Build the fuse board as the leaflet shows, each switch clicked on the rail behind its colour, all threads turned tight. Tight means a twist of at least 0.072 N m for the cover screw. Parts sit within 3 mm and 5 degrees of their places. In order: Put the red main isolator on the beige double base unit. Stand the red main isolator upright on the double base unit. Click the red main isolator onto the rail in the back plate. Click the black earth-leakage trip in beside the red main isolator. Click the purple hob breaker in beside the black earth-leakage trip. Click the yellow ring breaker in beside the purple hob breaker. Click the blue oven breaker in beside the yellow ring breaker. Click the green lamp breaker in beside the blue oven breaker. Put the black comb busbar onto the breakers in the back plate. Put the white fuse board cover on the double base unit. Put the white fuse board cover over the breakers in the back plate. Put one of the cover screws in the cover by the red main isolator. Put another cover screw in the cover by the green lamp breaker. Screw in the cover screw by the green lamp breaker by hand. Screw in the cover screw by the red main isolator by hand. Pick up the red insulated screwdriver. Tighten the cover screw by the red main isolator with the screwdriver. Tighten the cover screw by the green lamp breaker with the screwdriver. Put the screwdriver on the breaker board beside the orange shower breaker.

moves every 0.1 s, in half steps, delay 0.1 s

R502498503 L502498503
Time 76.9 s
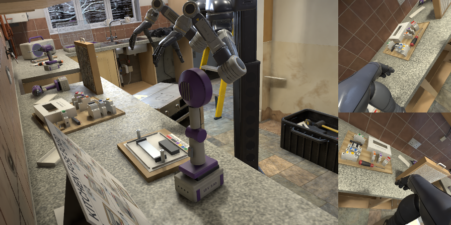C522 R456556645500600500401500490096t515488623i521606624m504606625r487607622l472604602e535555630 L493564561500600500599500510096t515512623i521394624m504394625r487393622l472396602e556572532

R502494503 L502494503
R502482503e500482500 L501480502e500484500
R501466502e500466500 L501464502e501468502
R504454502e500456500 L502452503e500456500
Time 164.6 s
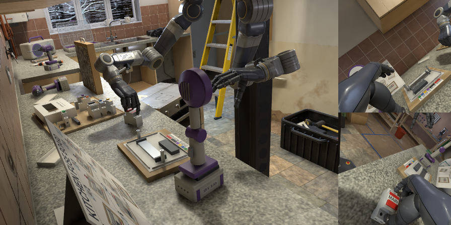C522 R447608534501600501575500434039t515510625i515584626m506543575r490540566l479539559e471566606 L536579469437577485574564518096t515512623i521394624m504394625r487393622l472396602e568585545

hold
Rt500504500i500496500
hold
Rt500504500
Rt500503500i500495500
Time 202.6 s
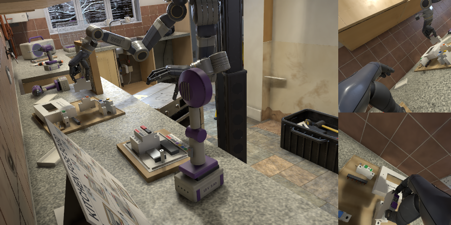C522 R383579583500600500407500464024t515519624i514572625m507545562r490543556l478542550e451562648 L484579508436577501577564499096t515512623i521394624m504394625r487393622l472396602e534585573

R562498412500538500500e497484426
R562498412500538500500e498476420
R547498432500530500500t501531491
R523498469
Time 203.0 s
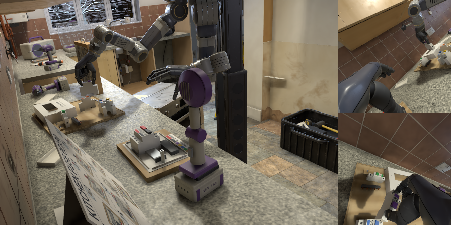C522 R394579566500600500401500489024t515519624i514572625m507545562r490543556l478542550e451560632 L484579508436577501577564499096t515512623i521394624m504394625r487393622l472396602e534585573

hold
R500498504498500501500
hold
R502498503
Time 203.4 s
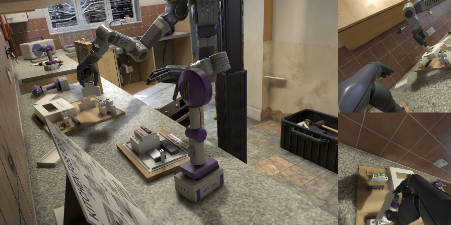C522 R399579559500600500400500499024t514519624i514572625m507545562r490543556l478542550e451558628 L484579507436577501577564499096t515512623i521394624m504394625r487393622l472396602e534585573

B499502503
B498509513
B496518528
B493527542
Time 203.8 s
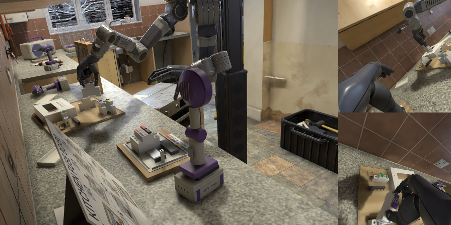C522 R400579556500600499400500497024t514519624i514572625m507545562r490543556l478542550e452559625 L486579506436577500577564500096t515512623i521394624m504394625r487393622l472396602e535585571

B490535553
B488541562
B487544568
R504496502 B486545570
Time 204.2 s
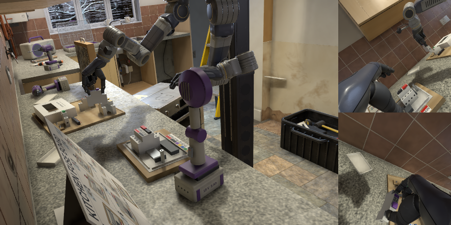C522 R414580527500600500401500484024t514519624i514572625m507545562r490543556l478542550e457559598 L506579488436577491576564510096t515512623i521394624m504394625r487393622l472396602e548585558

B486545570
B487542567
B489538560
B491532550
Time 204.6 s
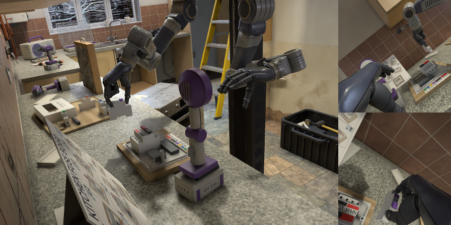C522 R450579479499600500408499461024t514519624i514572625m507545562r490543556l478542550e472559563 L548579464440576476571564528096t515512623i521394624m504394625r487393622l472396602e569585543

B493525538
B496516525
B499507511
hold
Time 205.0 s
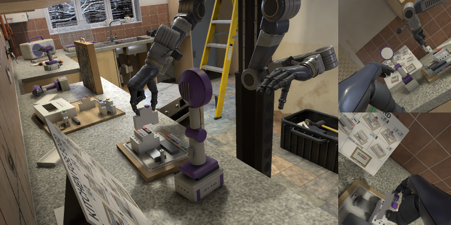C522 R472579458499600500413499450024t514519624i514572625m507545562r490543556l478542550e483559545 L572579455443576469567565537096t515512623i521394624m504394625r487393622l472396602e582585538

hold
hold
hold
hold
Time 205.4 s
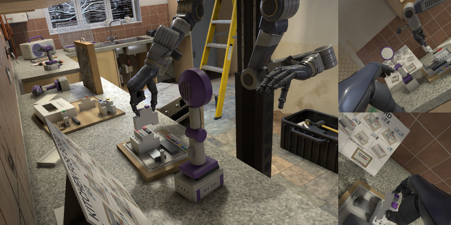C522 R471579459500600500414500450024t514519624i514572625m507545562r490543556l478542550e483559544 L571579456444577469567564537096t515512623i521394624m504394625r487393622l472396602e582585537

hold
hold
hold
R499510498499502498500
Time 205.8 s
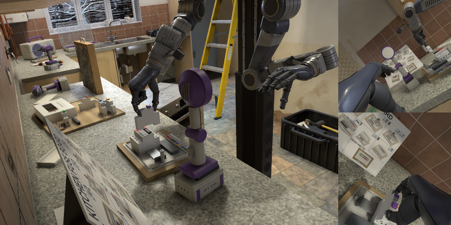C522 R472579458499600500414499450024t514519624i514572625m507545562r490543556l478542550e484559544 L572579455443576469567564537096t515512623i521394624m504394625r487393622l472396602e582585537

R500522493498504497500
R502532496499504498500
R503538501
R500546504t504531491
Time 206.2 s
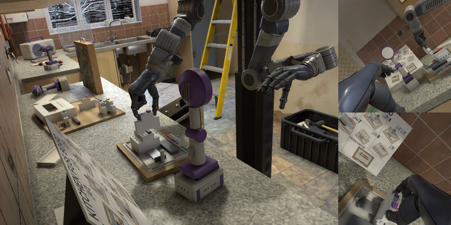C522 R472583457501600499413500451024t514519624i514572625m507545562r490543556l478542550e485560544 L571579456444577469567564537096t515512623i521394624m504394625r487393622l472396602e582585537

R499550506
R497548507
R499540506
R500524504
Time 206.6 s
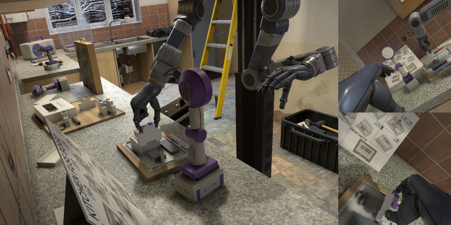C522 R472595457501600499412500452024t514519624i514572625m507545562r490543556l478542550e487564547 L572579456444577469567564537096t515512623i521394624m504394625r487393622l472396602e582585537

hold
hold
hold
R500500504
R499504506500496500500
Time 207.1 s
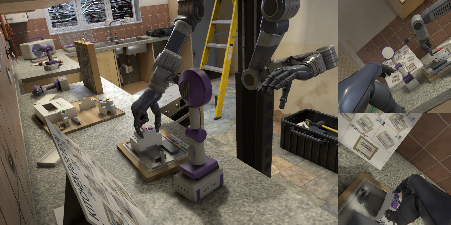C522 R472598458501600499412500452024t515519624i514572625m507545562r490543556l478542550e487565548 L572579455444577469567564537096t515512623i521394624m504394625r487393622l472396602e582585537

R498506504
R499508503
R500510504
R500510504
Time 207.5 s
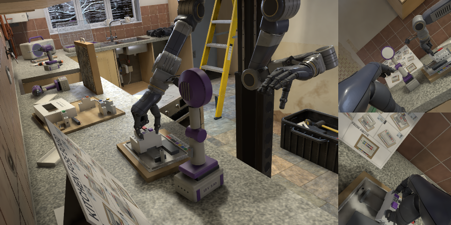C522 R471600458501600499413500450024t515519624i514572625m507545562r490543556l478542550e487566549 L572579455444577469567564537096t515512623i521394624m504394625r487393622l472396602e582585537

R500508504
R500510504
R499510503
R498510504
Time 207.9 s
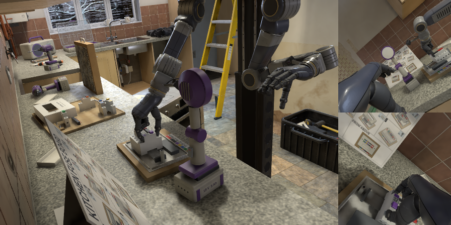C522 R471602458501600499413500450024t515519624i514572625m507545562r490543556l478542550e488567550 L572579455444576469567564537096t515512623i521394624m504394625r487393622l472396602e582585537

R498514504
R498518504
R498520504
R498524504
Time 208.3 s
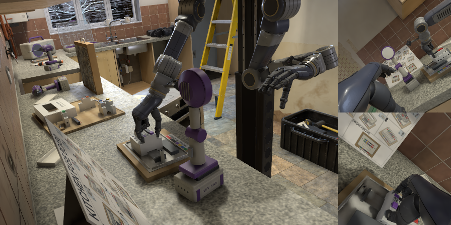C522 R471603458501600498413500450024t515519624i514572625m507545562r490543556l478542550e488567550 L572579456443576469567565537096t515512623i521394624m504394625r487393622l472396602e582585537

R498526504
R498524504
R499528506
R498500501500500500500
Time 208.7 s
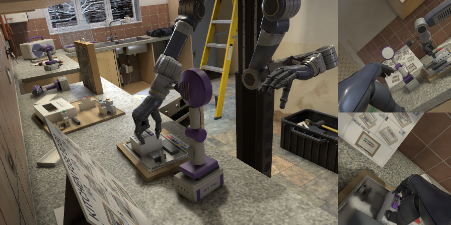C522 R471604458501600498413499450025t514519624i514571625m507545562r490543556l478542550e488567550 L572579456443576469567565537096t515512623i521394624m504394625r487393622l472396602e583585537

hold
R498504501
R500502504500500500500
R499502503
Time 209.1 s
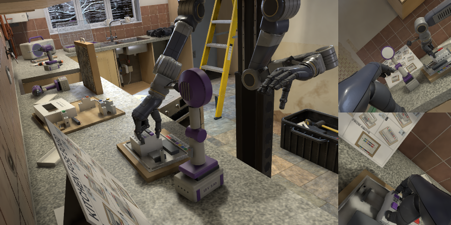C522 R471604458501600498413500450025t514518624i514571625m507545562r490543556l478542550e488567550 L571579455444577469567564537096t515512623i521394624m504394625r487393622l472396602e583585537

hold
R500502504
R500500504
R500498504
R500496504
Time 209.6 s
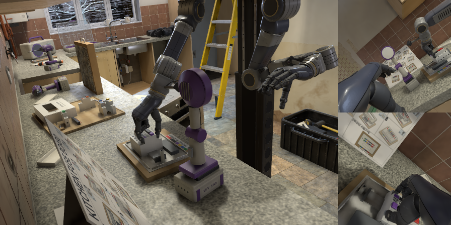C522 R471604458501600498413500450025t515518624i514571625m507545562r490543556l478542550e488568550 L572579455444577469567564537096t515512623i521394624m504394625r487393622l472396602e582585537

R500494504
hold
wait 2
R499498503t501517497i502485496
R499502503t500499500i500499500
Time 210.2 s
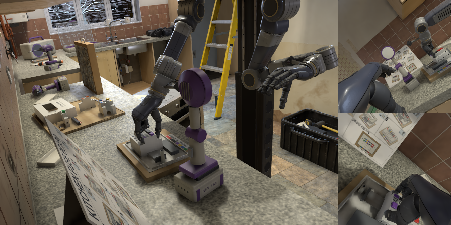C522 R471604458501600499414500450025t515518624i514571625m507545562r490543556l478542550e488568550 L572579455444577469567564537096t515512623i521394624m504394625r487393622l472396602e582585537

R500498504t500499500i500501500
R500490504t500498500i500502500
R499466503t500497500i500503500
R498440504500498500500t500493500i500507500m500499503r500499502l500499501
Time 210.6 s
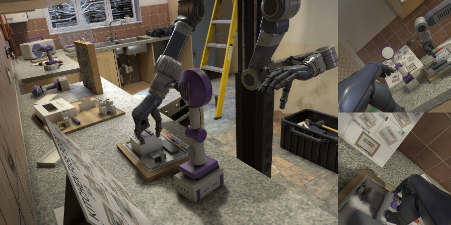C522 R471603458501600499413500450028t515516624i514574625m507545562r490543556l478542550e488568550 L572579455444576469567564537096t515512623i521394624m504394625r487393622l472396602e582585537

R488434522500488500500t500492500i500510500m500498507r500497503l501498505
R473444543500474500500t500495500i501508500m500498507r500498506l500499504
R457468563500460500500i501504500m500500506r500499504l501498504
R449492576502452499500m500501505l500499504e470526583
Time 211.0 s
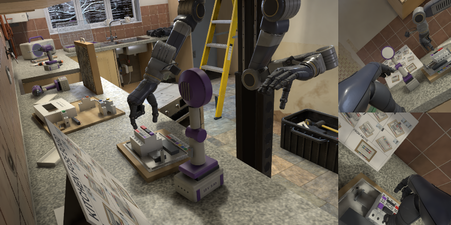C522 R469592461501600498417500444038t515509624i514582625m507543567r490541558l478540553e484567553 L572579455443576469567564537096t515512623i521394624m504394625r487393622l472396602e582585537

R445500581502448499500t500501500r500500502l501499504e475524587
R445500581500448500500r500500502l500500503e484520582
R447500580500448500500m500500501r500500502
R447500580501448502500r500500502
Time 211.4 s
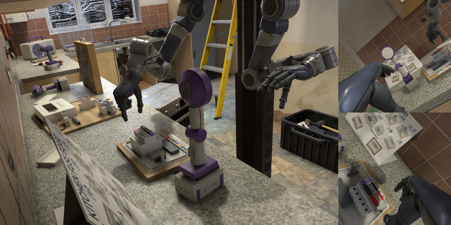C522 R456589480501600499447500415040t515509624i515584625m506544573r490540563l479539559e479572572 L571579456444577469567564537096t515512623i521394624m504394625r487393622l472396602e582585537

R448500581501448502500r500500502
R445500581500448500500r500500502
R445500581500446500500
R447500580500446500500
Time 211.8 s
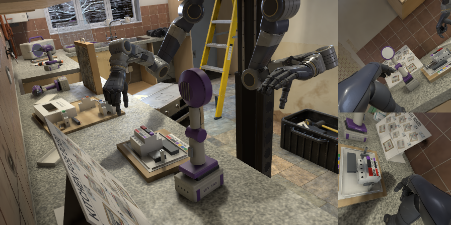C522 R446590495501600500479500402040t515509624i515584625m506544574r490540565l478539559e477573585 L572579456444576469567564537096t515512623i521394624m504394625r487393622l472396602e582585537

R447500580501448502500
R447500580501448502500
R447498580500448500500
R447498580500448500500
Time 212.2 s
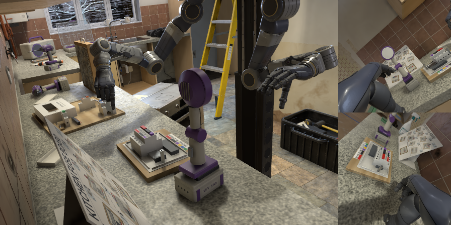C522 R433590513500600500519500402040t515509624i515584625m506544574r490540566l478539559e470568591 L571579456444577469567564537096t515512623i521394624m504394625r487393622l472396602e582585537

R447500580501448502500
R452500574501450502500
R472498545500470500500e472458504
R493498514500490500500
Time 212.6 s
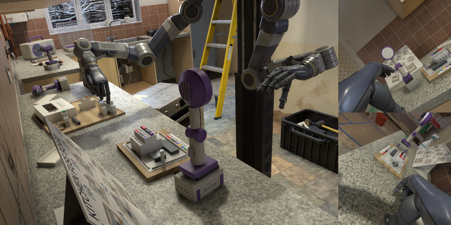C522 R420590533500600500559500419040t515509624i515584625m506544574r490540566l478539559e462557593 L571579456444577469567564537096t515512623i521394624m504394625r487393622l472396602e582585537

hold
hold
hold
hold
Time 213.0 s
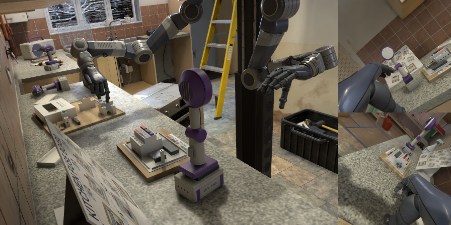C522 R418590534500600500563500422040t515509624i515584625m506544574r490540566l478539559e460555593 L571579456444577469567564537096t515512623i521394624m504394625r487393622l472396602e582584537

hold
R503500498
hold
hold
hold
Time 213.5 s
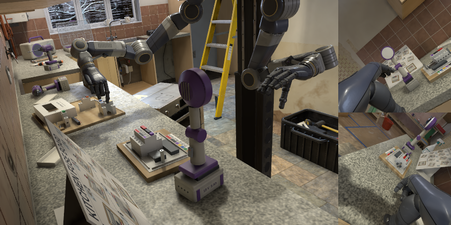C522 R418590534500600500563500422040t515509624i515584625m506544574r490540566l478539559e460555593 L571579456444577469567564537096t515512623i521394624m504394625r487393622l472396602e582584537

B498497500
B491488500
B482477500
R501498513 B473466501
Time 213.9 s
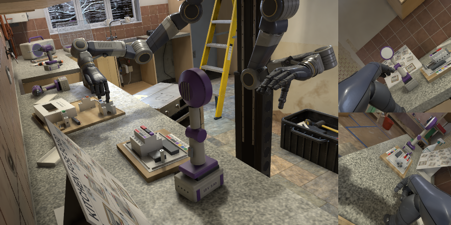C522 R418590535500600501563500422040t515509624i515584625m506544574r490540566l478539559e460555596 L571579457444577469567564537096t515512623i521394624m504394625r487393622l472396602e582585540

B468459501
B466456500
R499500503500500500500 B467458500
B471463501
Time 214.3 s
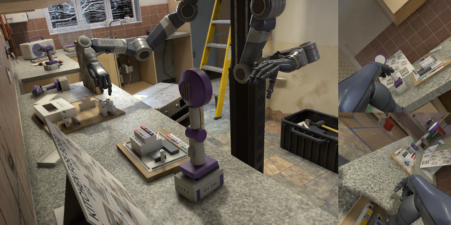C522 R416590562500600500563500422040t515509624i515584625m506544574r490540566l478539559e458555618 L569578484444576469567565537096t515512623i521394624m504394625r487393622l472396602e579584561

B478472501
B487483500
hold
hold
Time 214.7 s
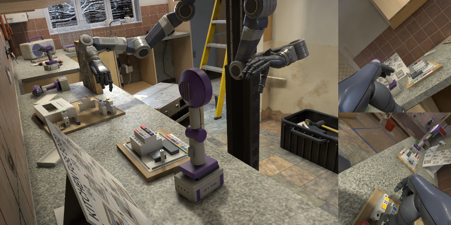C522 R414590575500600500563500422040t515509624i515584625m506544574r490540566l478539559e456555633 L567578497444576468567565537096t515512623i521394624m504394625r487393622l472396602e578585577

hold
hold
hold
hold
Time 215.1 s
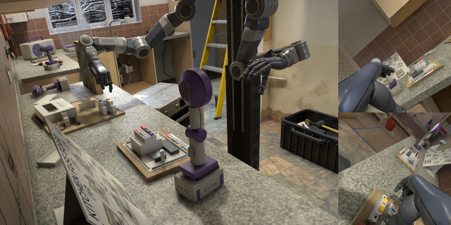C522 R414590573500600501563500422040t515509624i515584625m506544574r490540566l478539559e456555633 L567579495444577469567564537096t515512623i521394624m504394625r487393622l472396602e578585577

hold
hold
hold
hold
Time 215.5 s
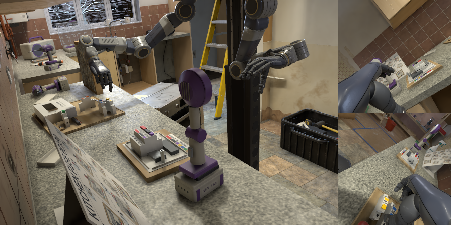C522 R414590574500600500563500422040t515509624i515584625m506544574r490540566l478539559e456555633 L567579496444577469567564537096t515512623i521394624m504394625r487393622l472396602e578584577

R504530495
R503558493
R504562495
R502550496
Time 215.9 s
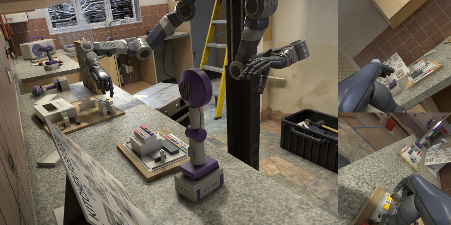C522 R414597573500600500563500422040t515509624i515584625m506544574r490540566l478539559e457557632 L567579496444577469567564537096t515512623i521394624m504394625r487393622l472396602e578585577

R502538499
R503524501
R503510501
hold
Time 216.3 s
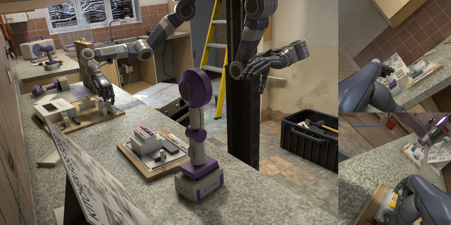C522 R414606573500600500563500422040t515509624i515584625m506544574r490540566l478539559e458559631 L567579496444577469567564537096t515512623i521394624m504394625r487393622l472396602e578584577

R503498501
Rt500504500i500496500
Rt500505500i500495500
Ri500495500
Rt500504500i500495500
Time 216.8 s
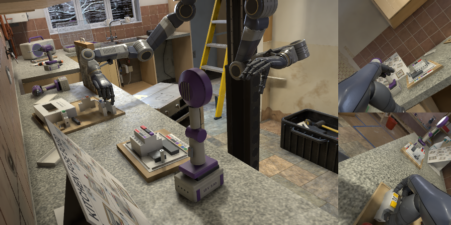C522 R414606573500600500563500422034t515513624i515580625m506544574r490540566l478539559e458559631 L567579496444577469567564537096t515512623i521394624m504394625r487393622l472396602e578584577

Rt500503500i500495500
Rt500503500i500495500
Rt500504500i500495500
Rt500504500i500495500
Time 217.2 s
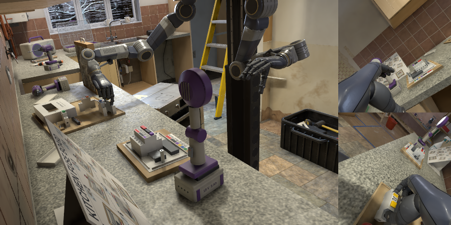C522 R414606573500600500563500422027t515517624i515574625m507544574r490540566l478539559e458559631 L567579496444577469567564537096t515512623i521394624m504394625r487393622l472396602e578584577

Rt501500500i500499500
Rt501511498i501488497m500500499r500500499l501500499
Rt502523495i503477494m500500497r500500497l501500497
Rt502532491i504470490
Rm500500497r500500497l501500497
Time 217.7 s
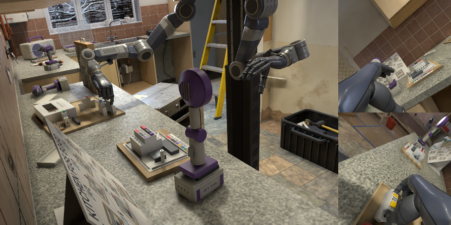C522 R414606573500600500563500422024t515518624i515572625m507544572r490540564l479539557e458559631 L567579496444577469567564537096t515512623i521394624m504394625r487393622l472396602e578585577

Rt502532491i504470490m500500497r500500497l500500498
Rt503532491m500500497l500500498
Rm500500497r500500497l500500498
hold
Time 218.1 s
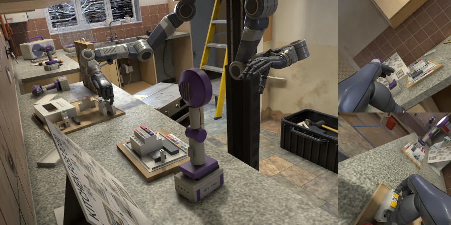C522 R414606573500600500563500422024t515519624i514572625m507544569r491540561l479539555e458559631 L567579496444577469567564537096t515512623i521394624m504394625r487393622l472396602e578584577

Rm500500497r500501497l500501498
hold
Rm500500497
R503496501m500501498r499501499l500501499
hold
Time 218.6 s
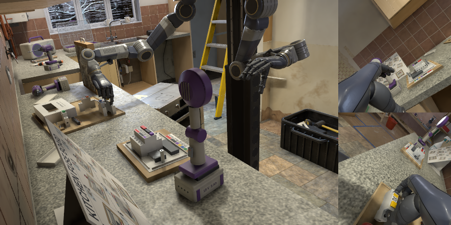C522 R414606573500600500563500422024t515519624i514572625m507544565r491541557l479540552e458559631 L567579496444577469567564537096t515512623i521394624m504394625r487393622l472396602e578584577

hold
Rr500501499l500501499
hold
R503480501
R504450500
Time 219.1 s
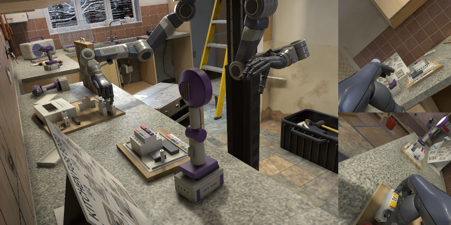C522 R414606573500600500563500422024t515519624i514572625m507545563r490542556l478542551e458559631 L567579496444577469567564537096t515512623i521394624m504394625r487393622l472396602e578584577

R503430501
R504422502
R506420498e483474504
R508416490500506500500e482474502
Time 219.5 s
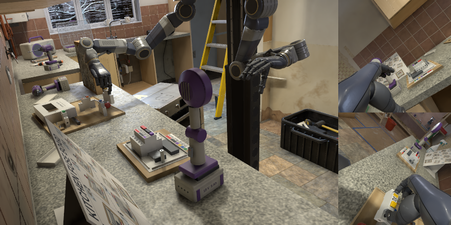C522 R414591573500600500563500422024t515519624i514572625m507545563r490542556l478542551e456556632 L567579496444577469567564537096t515512623i521394624m504394625r487393622l472396602e578584577

R519432466500520500500e494492494
R536464434500538500500e513520487
R547490410500550500500e525536479
R551498405500554500500e528538477
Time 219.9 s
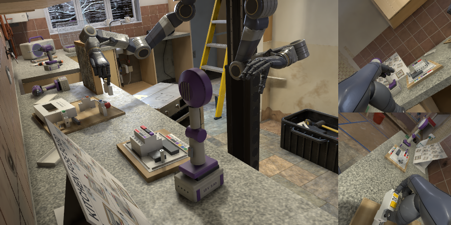C522 R418580565500600500550501413024t515519624i514572625m507545563r490542556l478542551e456555631 L567579496444577469567564537096t515512623i521394624m504394625r487393622l472396602e578584577

R549498406500556500500e526532474
R547498408498556501500e523526469
R547498408497554499500t502532491m500500499r500501500
R549498409497554499500
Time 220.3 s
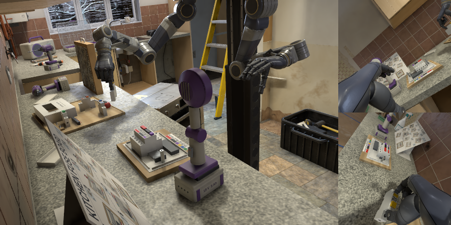C522 R429580541500600501505501400024t515519624i514572625m507545563r490542556l478542551e461562625 L567579496444577469567564537096t515512623i521394624m504394625r487393622l472396602e578584577

R549498406500556500500
R549498406500556500500
R547498408498556501500
R547498408499556503500
